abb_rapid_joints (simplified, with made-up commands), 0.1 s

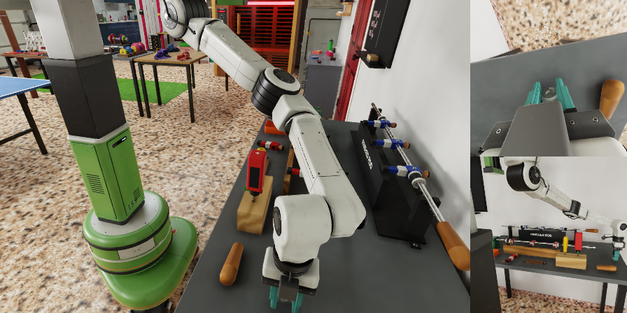R joints 23 65 90 43 -72 -72 21, 712 -464 853, 0 0 -100, -100 0 0, 31. Torso joints 544. Base. Camera 693 -782 1366, -23 83 -50, 96 26 0
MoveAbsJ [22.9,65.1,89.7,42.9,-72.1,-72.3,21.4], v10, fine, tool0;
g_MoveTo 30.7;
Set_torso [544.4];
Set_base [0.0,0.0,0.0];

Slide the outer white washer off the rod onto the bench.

MoveAbsJ [23.5,64.4,89.5,41.6,-71.9,-71.6,22.0], v60, fine, tool0;
g_MoveTo 24.7;
Set_base [0.1,0.2,0.0];
